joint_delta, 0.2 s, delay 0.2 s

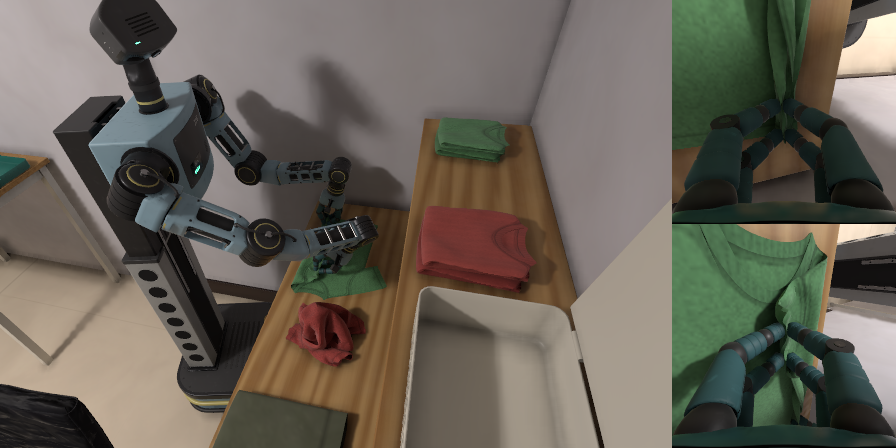R joints 54 7 -72 42 -95 97 47, 418 -67 29, -59 16 -79, -76 21 61, 0, tips 18 -6 132, 19 9 132, -19 8 132, -19 -6 132. L joints 20 -5 -12 78 -1 -114 -3, 436 157 27, -25 7 -97, -93 26 26, 0, tips 19 5 132, 19 -10 131, -19 -7 132, -19 8 133. Torso joints 760. Base. Camera 494 -855 921, -2 74 -67, 100 -1 -5

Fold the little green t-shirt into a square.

R503526496558487487530538t500478499i500519498m500520499r500478499 L497500502513503513499539t500523499i500481500m500479499r500520498 B500500500
